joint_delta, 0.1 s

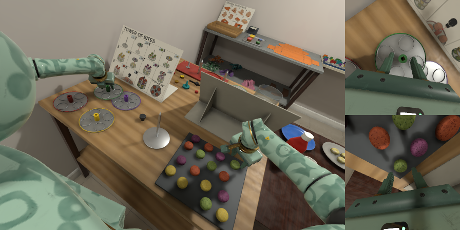R joints 115 62 -120 97 -124 83 -121, 538 -417 60, 18 -18 -97, 72 70 0, 49. L joints 88 39 -87 71 80 -77 -93, 691 315 39, 46 15 -88, 41 -91 6, 46. Torso joints 275. Base. Camera 98 -188 605, 70 13 -70, 34 -93 16

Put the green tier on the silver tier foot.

L495496500490494510493500 B500500500
